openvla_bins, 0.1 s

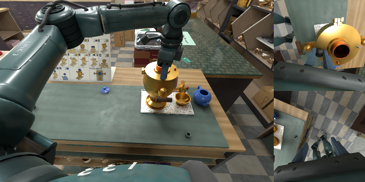R 386 108 223, 0 72 69, 53 59 -61, 72. L 107 -66 494, 0 71 71, 38 -65 66, 23. Base. Head 23 44. Camera 544, 0 -72 -70

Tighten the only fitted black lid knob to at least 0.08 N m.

128 128 128 128 128 128 166 128 128 128 128 146 145 47 128 128 128 128 128
